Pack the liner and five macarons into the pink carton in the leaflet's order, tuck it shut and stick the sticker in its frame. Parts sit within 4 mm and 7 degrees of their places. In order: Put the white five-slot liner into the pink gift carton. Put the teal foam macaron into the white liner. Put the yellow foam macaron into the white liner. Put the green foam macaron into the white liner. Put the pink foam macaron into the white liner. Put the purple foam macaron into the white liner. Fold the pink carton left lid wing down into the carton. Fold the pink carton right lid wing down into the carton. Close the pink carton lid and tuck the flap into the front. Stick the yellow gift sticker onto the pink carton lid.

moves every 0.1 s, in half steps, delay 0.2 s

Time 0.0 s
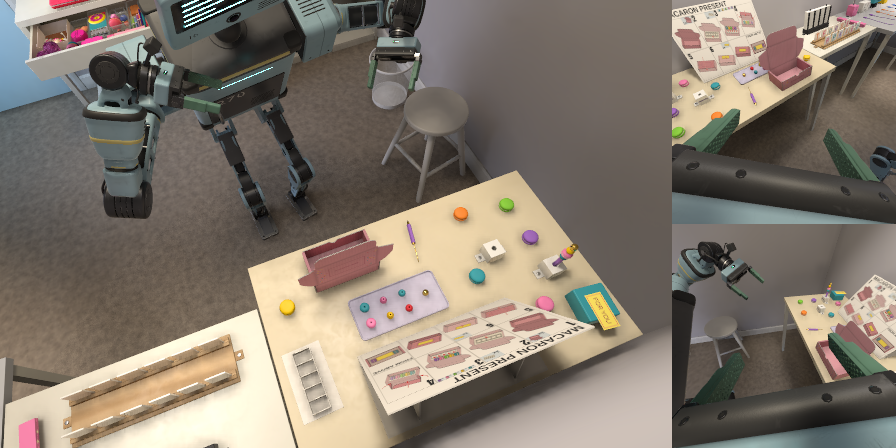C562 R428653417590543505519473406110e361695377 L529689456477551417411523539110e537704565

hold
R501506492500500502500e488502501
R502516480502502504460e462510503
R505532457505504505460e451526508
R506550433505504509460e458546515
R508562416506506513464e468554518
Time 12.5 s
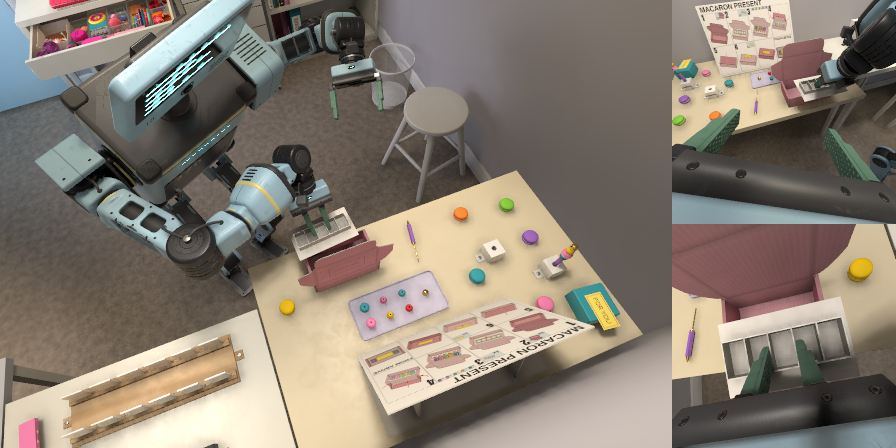C562 R483727369527582451407509464031e422675335 L507689433508551415403523504110e475704538

hold
hold
R505494489499500494500
R511488474497500488500
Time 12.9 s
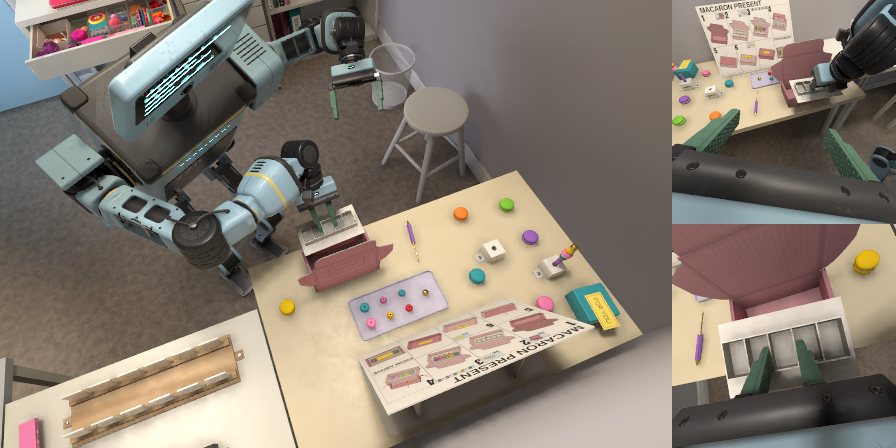C562 R485727371527582450407510466031e423675336 L507689433508551415403523504110e475704538

R523476455491502479500
R529470442488504471500
R529478440491504473500
R524496453493504477500
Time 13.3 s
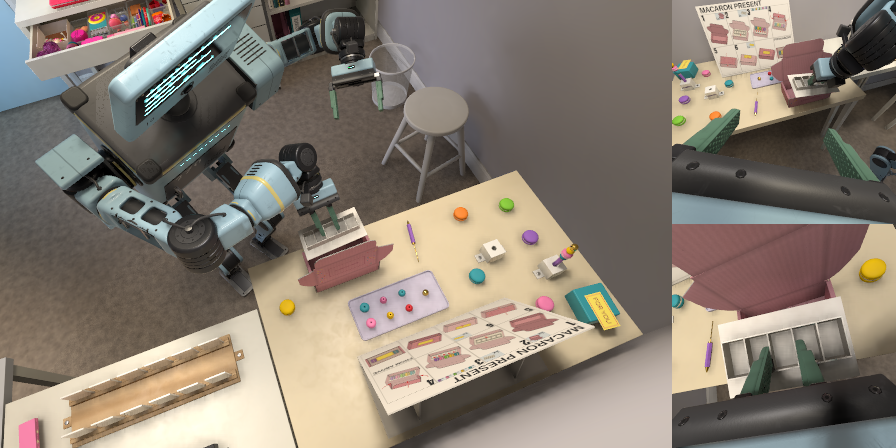C562 R488723364536576446408519466031e420672331 L507689433508551414403523504110e475704538

R513524472494502487500
R505546489497500494500
R500556498502498500500
R498554500508498503500
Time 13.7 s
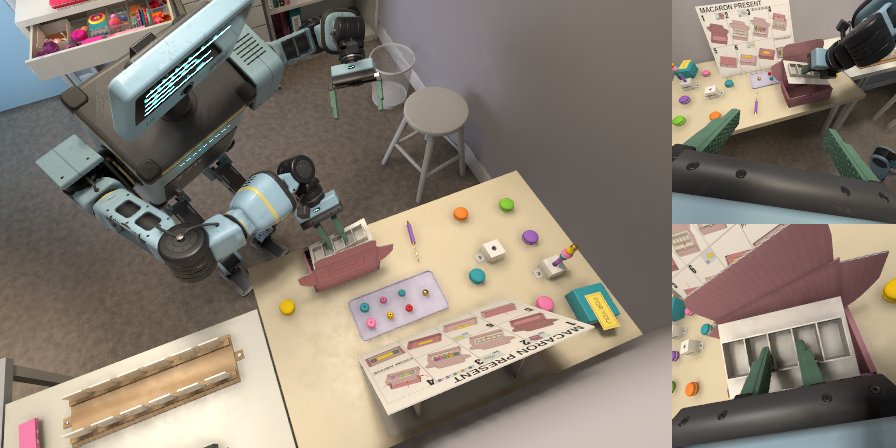C562 R492725355545568442411530466031e418675328 L507689433508551414403523504110e475704538

R496540499517494506500
R498528498527492509500e476512469
R496522499531490510500e474510467
R496520499530490510500
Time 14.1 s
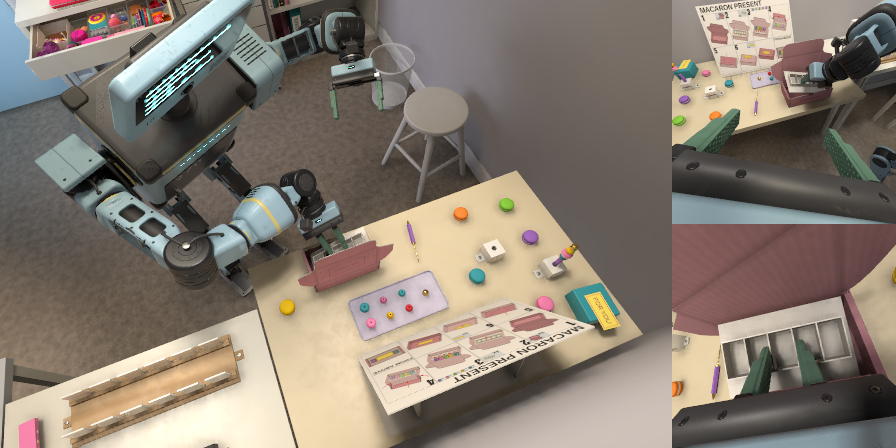C562 R492735355545574450411531466031e415680324 L507689433508551414403523504110e475704538

R498524498521492509500
R500528498511496509500
R500526500503498510500
R500518502
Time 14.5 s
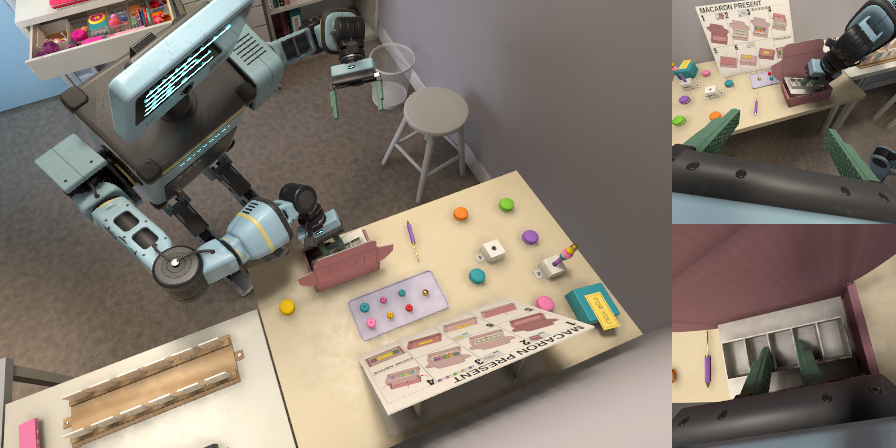C562 R492740354541585467411530466031e412684320 L507689433508551414403523504110e475704538

R498508500499500504500
hold
R500500500
hold
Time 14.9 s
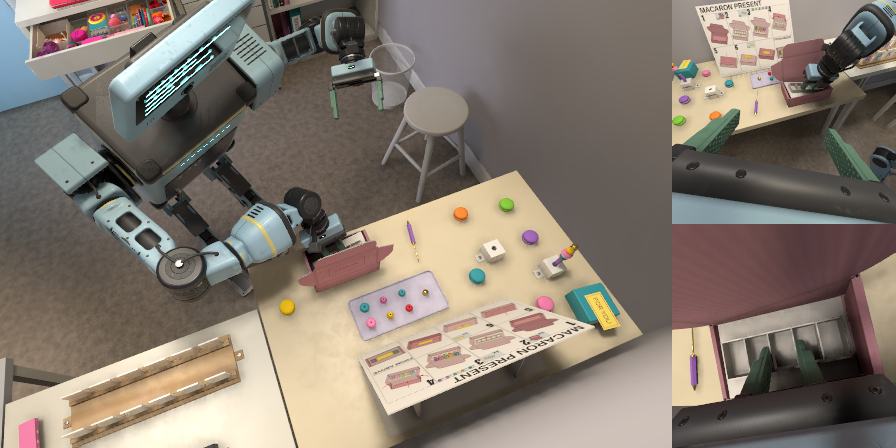C562 R491743354537587468410525466031e412685321 L507689433508551414403523504110e475704538

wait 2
R502504500499500506500
R502510500496500513500
R502520502491498523500
R502526502490498530500
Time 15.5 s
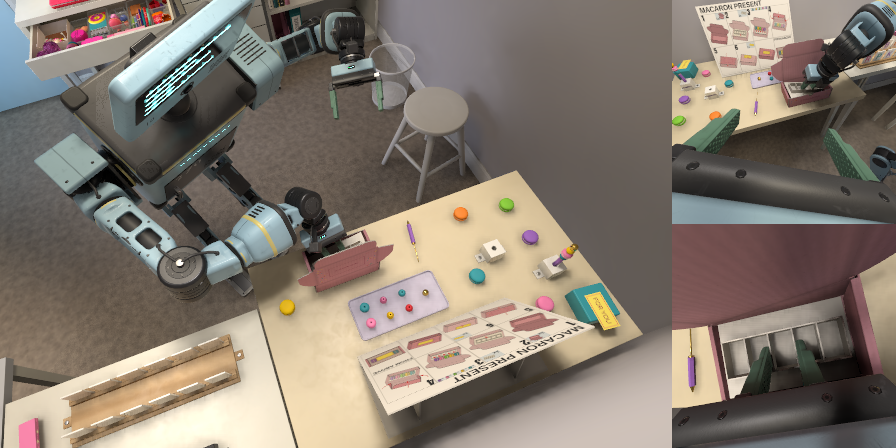C562 R492744354534588467409522466031e414685323 L507689433508551414403523504110e475704538

R502522502491500527500
R500514500492500519500
R500506500
hold
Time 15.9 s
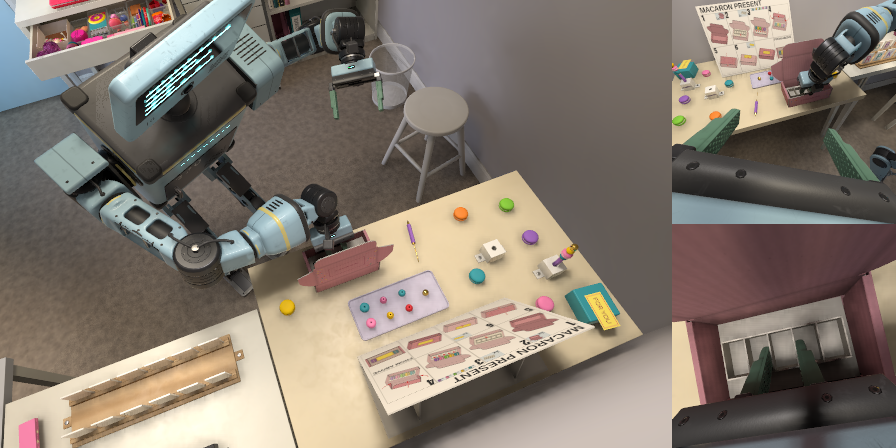C562 R492748354519590461407504465031e419686331 L507689433508551415403523504110e475704538

R500500500
hold
R500500500500500500513
hold
hold
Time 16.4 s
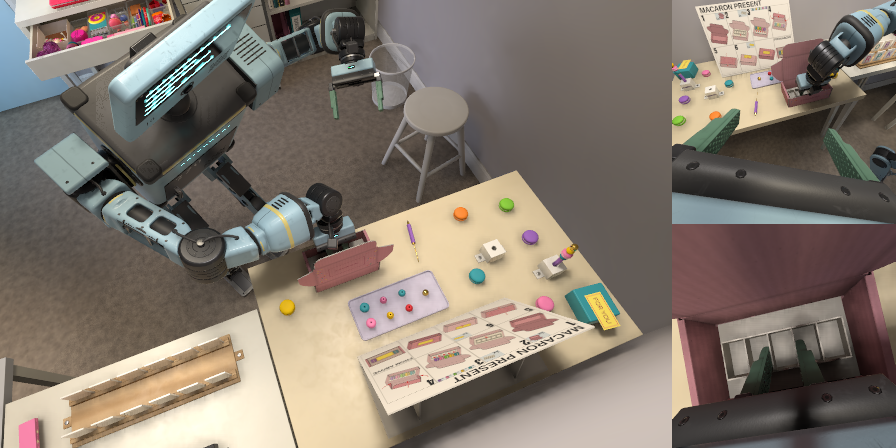C562 R492749354515590459407500464031e420686333 L507689433508551414403523504110e475704538

hold
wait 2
R499488504 L504506500496502502500
R495472511 L510516497491504505460
R494450519 L517530494481506512460
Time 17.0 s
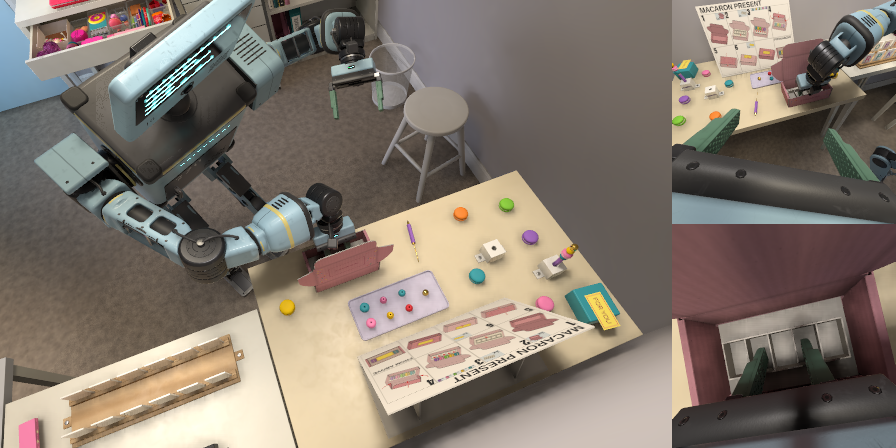C562 R492749355515590459407500464044e421686333 L507689433508551414403523505110e474705538

R489434524 L527542491476508517460
R477428513500498500500 L540552481472506520467
R463436493500496500484 L551556472472504522500
R445448464500492500500e456464441 L559558458477498523500
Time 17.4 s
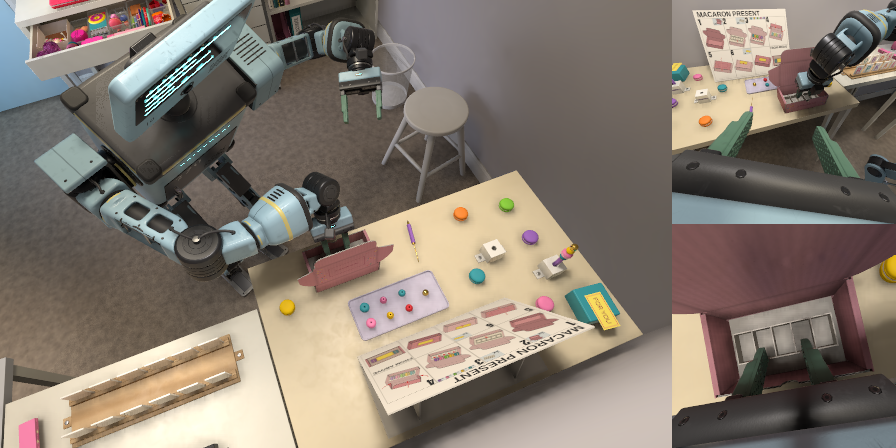C562 R490737359516590459407500464044e420679331 L512696432500538408401514507064e471712537

R429462446498490500500e436466423 L566556448483494522500
R419468433498490498500e423474419 L571552437490488519500
R417470430498488498500e414480420 L572546429496484517500
R418470427496488497500e406476427 L571540423500482514500
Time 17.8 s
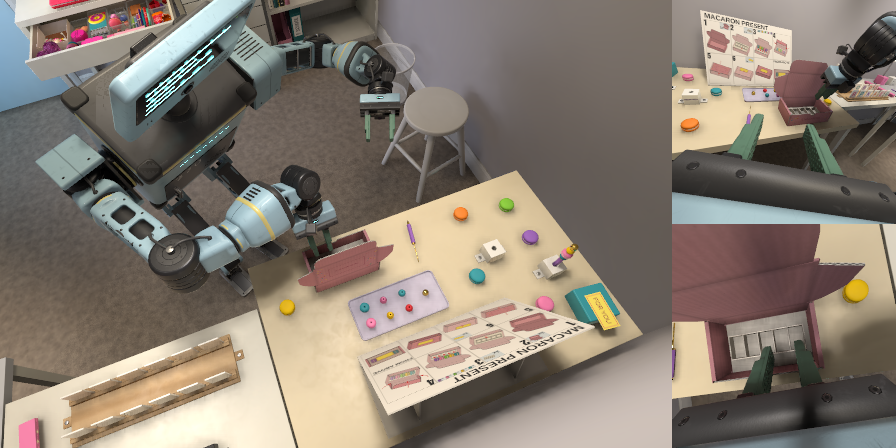C562 R479728352518590460409500459028e412673321 L523708424496524403400501504053e475715532

R420472427496488497500 L569536419501480512500e552508435
R424468425496486497500 L568532415505476509500e550512429
R424472423493486495500 L566536411509474509500e549512423
R428468420491486493500 L563528410511472507500e547504420
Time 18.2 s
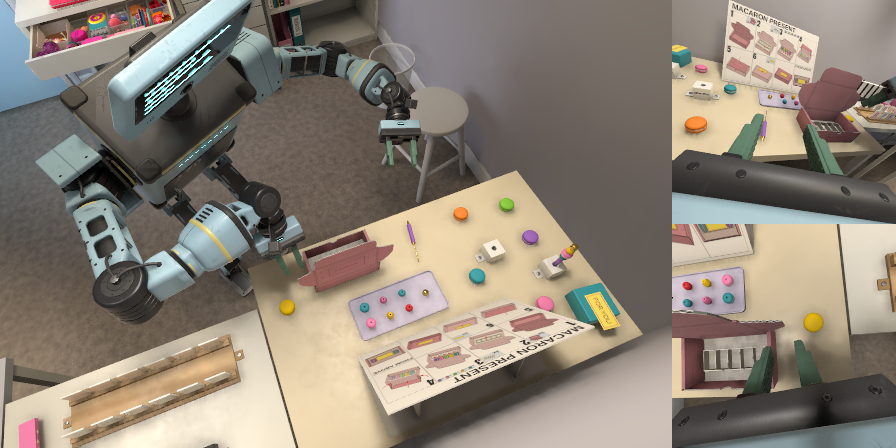C562 R460721335525588459413502450028e386668302 L540718406507523403401489490053e490716517

R430472420491486493500 L561528410511470505500
R433470418491486493500 L561526410512470502500
R437468415491486491500 L559524408512468502500
R439470413489486491500e369508496 L557524408514466500500
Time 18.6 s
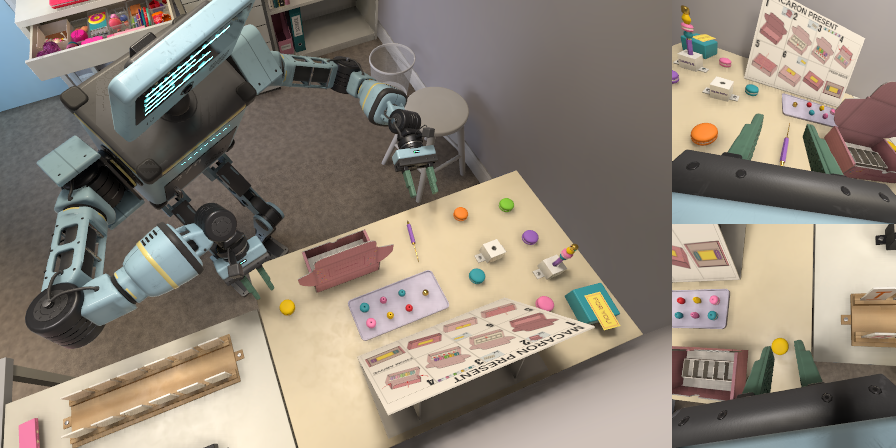C562 R445714317534584457419503441028e360667293 L554726387525531408406486469053e499718498

R439470413489486489500e368510508 L555528409514464498500
R441468413486484488500e369516518 L555528409514464498500
R441468413486484488500 L551530411516464498500
R445466412484486488500 L548524417514464496500
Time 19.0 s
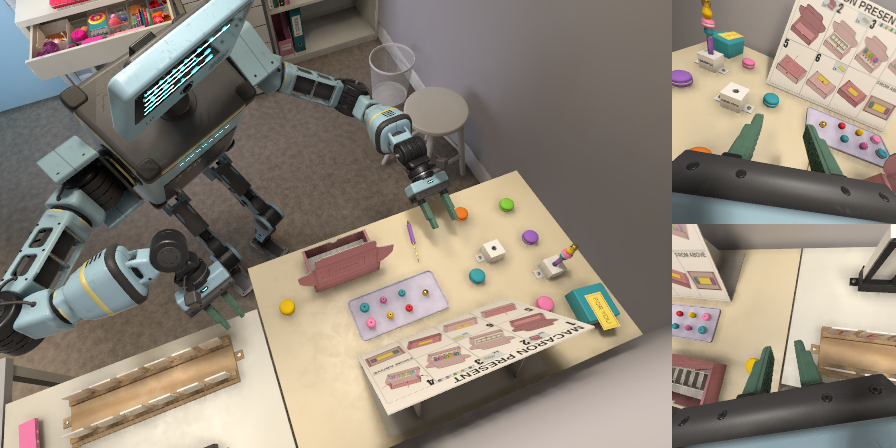C562 R431707298544578455426503432028e331670294 L566732367545539420416490447053e501722472

R448472420485486490500 L539528427514464496500
R460478440489490491500 L530520446510472499500
R475486461493494495500 L518512466506482499500
R490492483 L510504487
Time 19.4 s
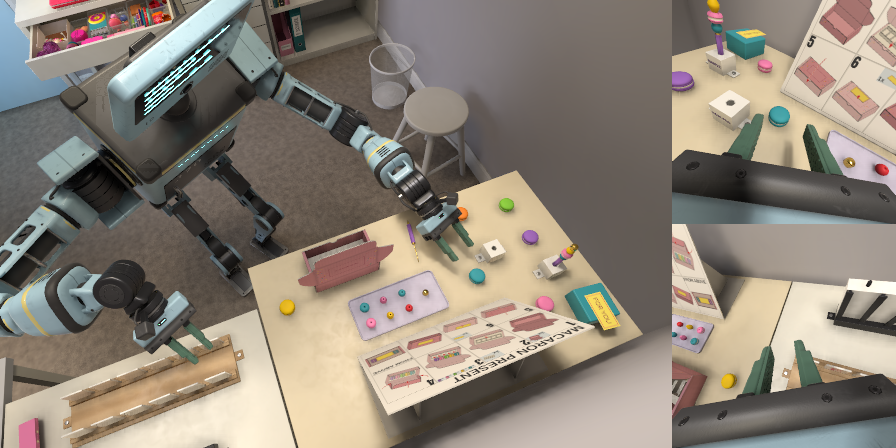C562 R421701282554570453434501425028e314674300 L575738352561545435428497430053e498721451

hold
R500500500 L502498502500498500500
hold
hold
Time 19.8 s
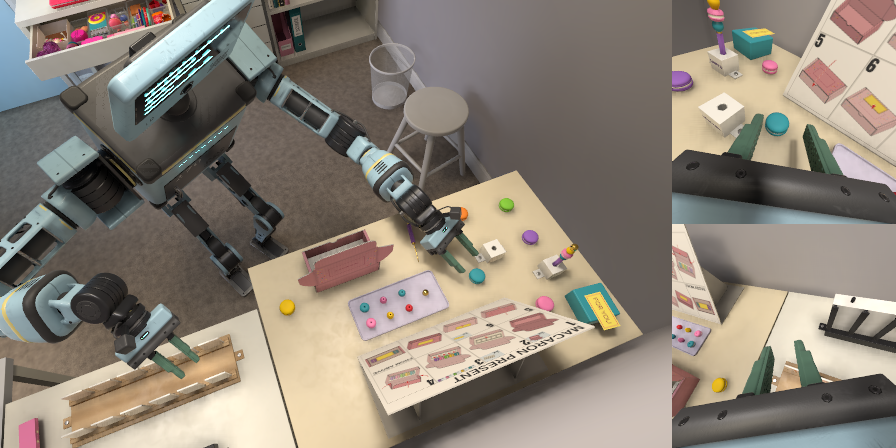C562 R418699277557567453436500423028e309675302 L577739347566547442434500425053e496719442

L504508498
L509518495
L517532490
L520542485
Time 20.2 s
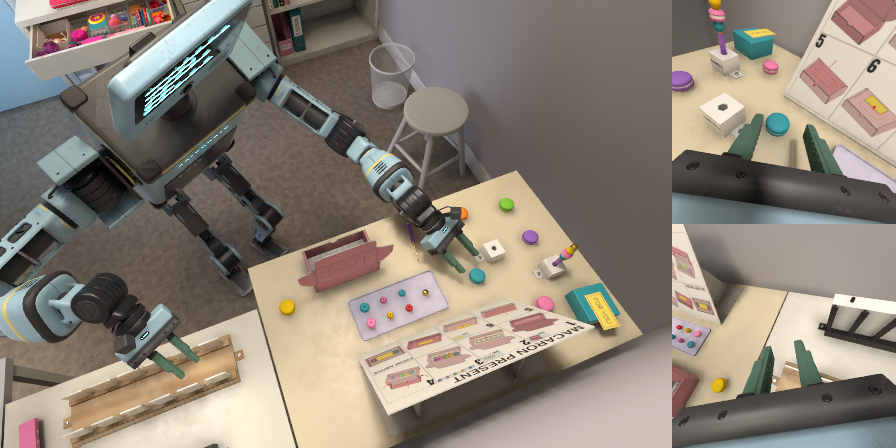C562 R417699277557567453436500423028e309676302 L578741347566547442434500425053e496719441

L522544483
L520538483500500500494
L513528488
L507516493
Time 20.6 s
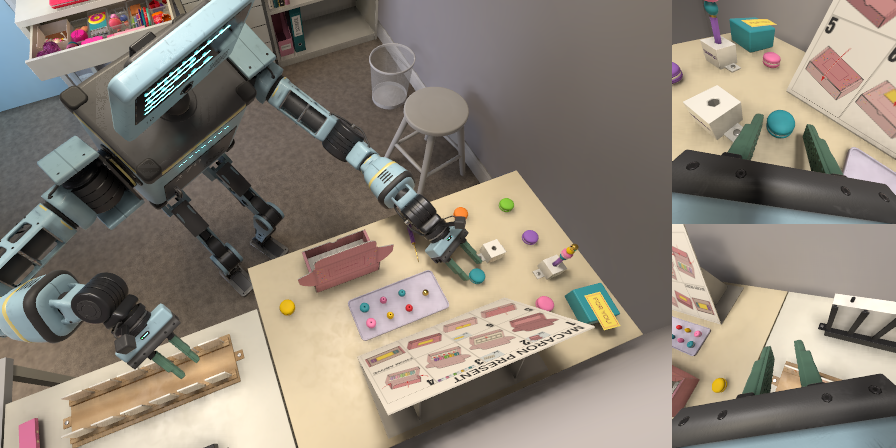C562 R418700277557567453436500423028e309675302 L582749344566547442434500425053e494713431

L504508498
hold
hold
L500500500500500500489
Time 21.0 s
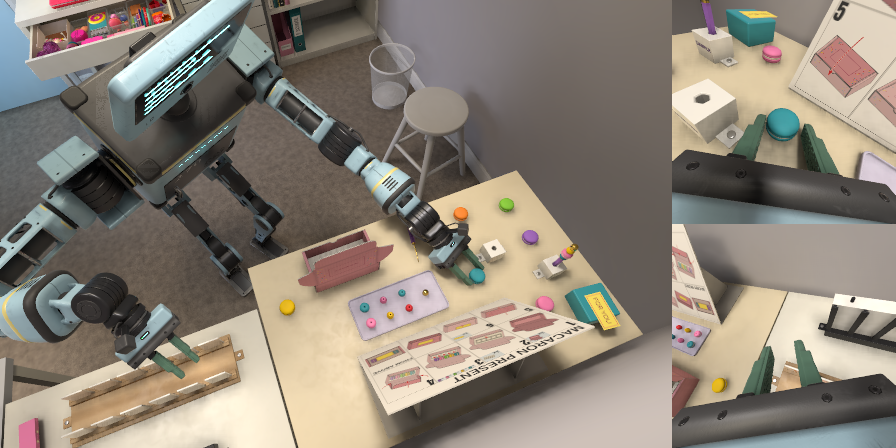C562 R418699277557567453436500423028e309675302 L583752343566547442434500425047e493710427

hold
hold
hold
hold
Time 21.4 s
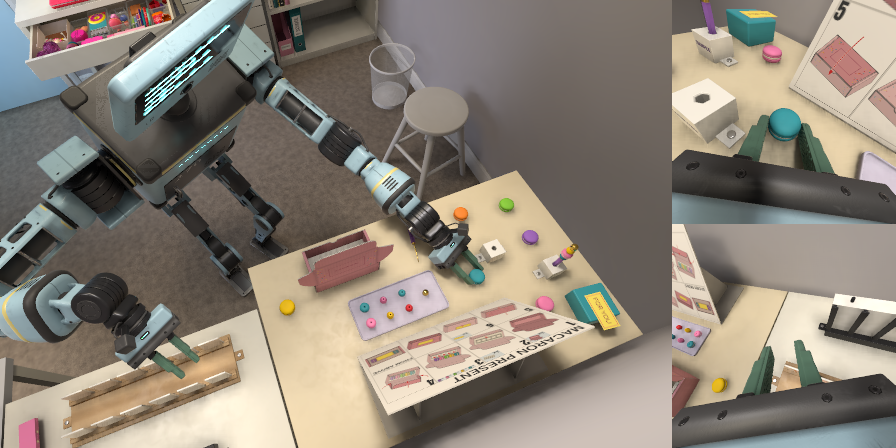C562 R418699277557567453436500423028e309675302 L583752343566547442434500425038e493710427

hold
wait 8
L500490502
L498480502
L491472507503498508500e518510534
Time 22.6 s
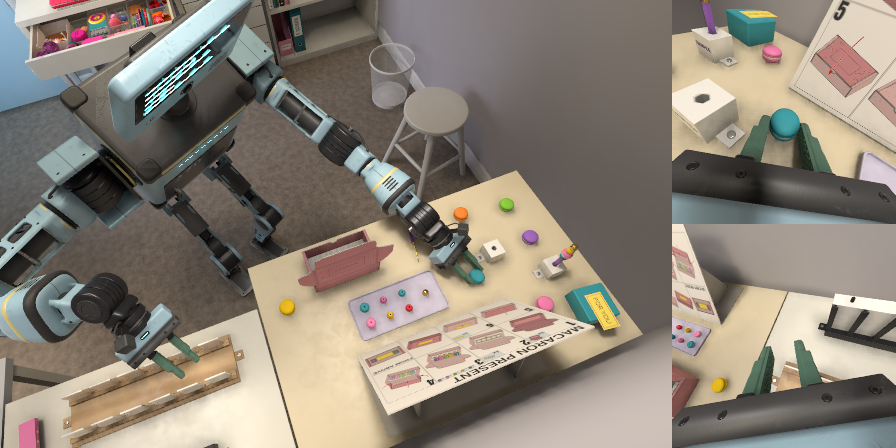C562 R418700277557567453436500423028e309675302 L583752343566547442434500425036e493710427

L481470512504494516500e525504541
L470476520505492524500e525500543
L461486525506490530500e519500538
L455490530506488533500
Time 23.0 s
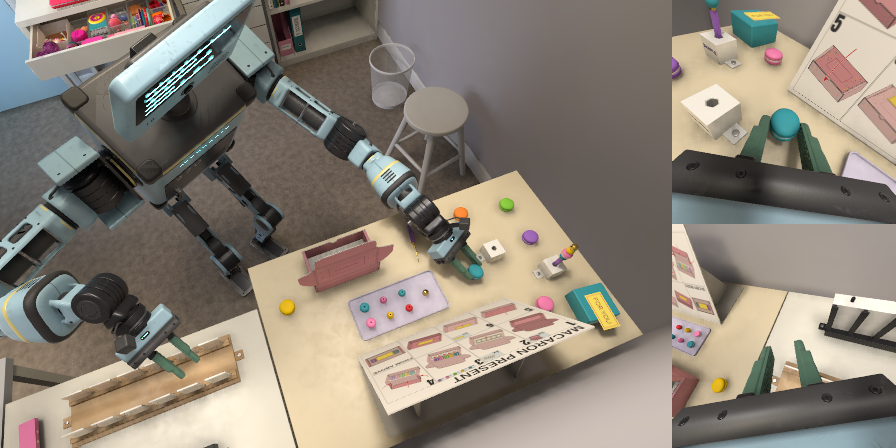C562 R418699277557567453436500423028e309676302 L581746345564553445437496423036e496712434

L451490530508488535500
L451490530508488535500
L451488530508486535500
L451488530506486535500
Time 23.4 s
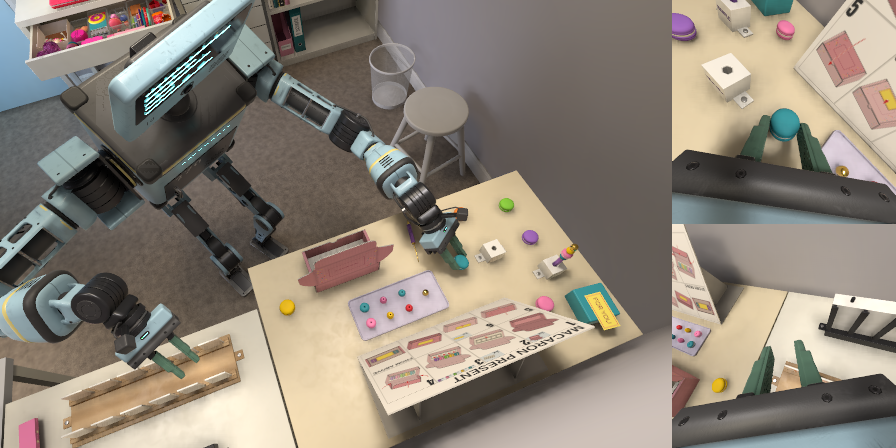C562 R418699277557567453436500423028e309676302 L569743352552572454448484416036e500712441

L449486528506486535500
L447484529508484535500
L445482527508484535500
L445482525506484535500
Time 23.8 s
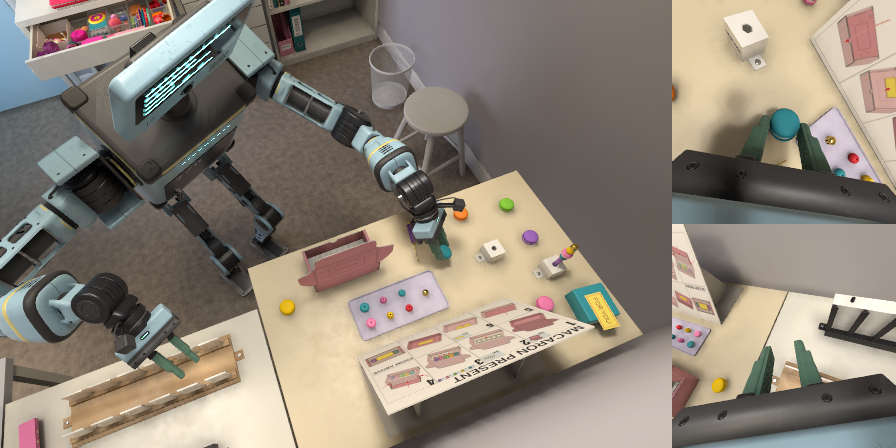C562 R418699277557567453436500423028e309676302 L558740358536585463463477410036e501711443

L444482523506486535500
L442480521508484535500
L440480520508484533500
L438480518506484533500
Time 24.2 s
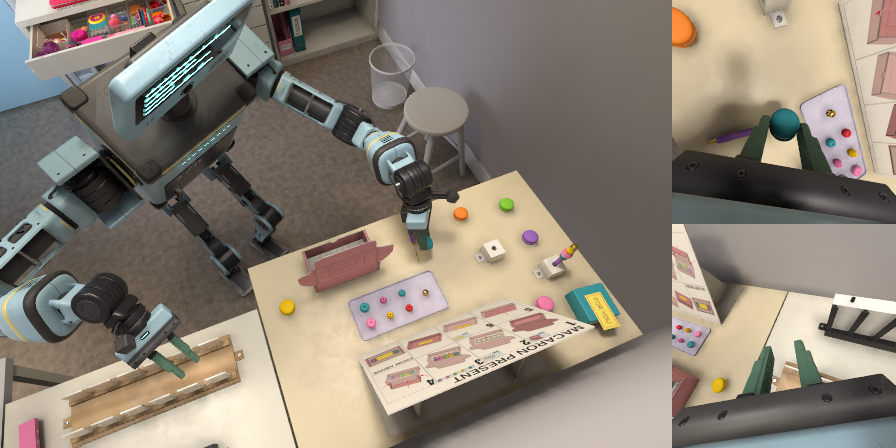C562 R418699277557567453436500423028e309676302 L546736363517594471480474405036e502709443

L437482516506482533500
L437484512506482533500e504492500
L436488508506482533500e509486507
L436488506506482533500e509484511
